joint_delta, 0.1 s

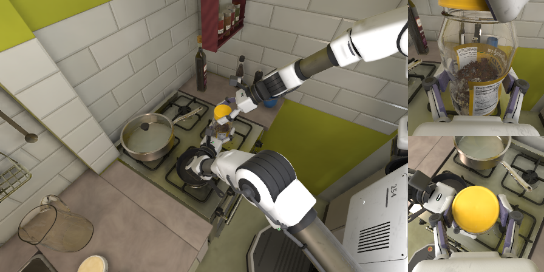R joints 152 -9 112 109 -26 55, 645 -125 267, 66 38 -65, 52 -86 3, 65. L joints 111 -21 74 113 -80 36, 640 -143 175, 8 -100 -2, -100 -8 0, 76. Torso joints 653. Camera 424 315 773, 34 -50 -80, -84 -54 -2

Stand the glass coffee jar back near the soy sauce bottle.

R500500500500500500491 L502500502501499499491
